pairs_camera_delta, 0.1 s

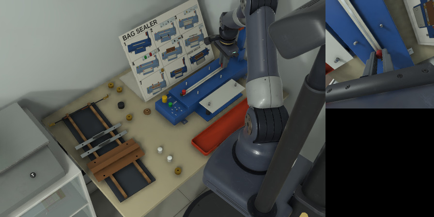R 263 -196 1599, 0 64 76, -45 -68 58, 15. Base. Camera 1185, 0 -65 -76

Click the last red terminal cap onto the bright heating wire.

position x=+0 y=+7 z=+7 grip=-15
